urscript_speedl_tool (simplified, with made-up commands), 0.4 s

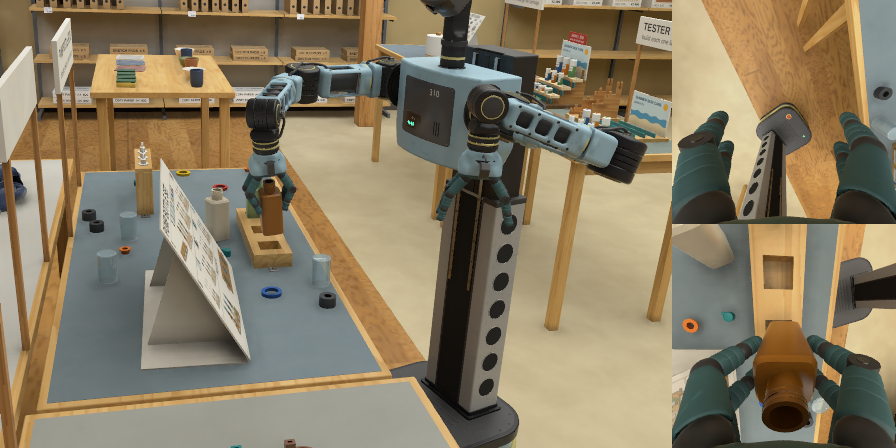R -124 588 1668, 7 99 13, 96 -11 27, 44, tips 19 -29 130, 19 31 131, -19 30 131, -19 -30 131. L 299 500 1412, 0 100 -1, -99 0 10, 112, tips 19 66 131, 19 -66 131, -19 -66 131, -19 66 131. Base. Camera 728, 2 35 94, 100 -5 0

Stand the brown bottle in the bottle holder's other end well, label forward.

right: speedl(in_tool([-0.004, -0.004, 0.031, -0.01, 0.00, 0.00]), a=5)
right: rq_move(189)
right: set_thumb([0.000, 0.000, 0.000])
right: set_index([0.000, 0.000, 0.000])
right: set_middle([0.000, 0.000, 0.000])
right: set_ring([0.000, 0.000, 0.000])
left: speedl(in_tool([0.000, 0.000, 0.000, 0.00, 0.00, 0.00]), a=5)
left: rq_move(0)
left: set_thumb([0.000, 0.000, 0.000])
left: set_index([0.000, 0.000, 0.000])
left: set_middle([0.000, 0.000, 0.000])
left: set_ring([0.000, 0.000, 0.000])
set_base([0.000, 0.000, 0.000])
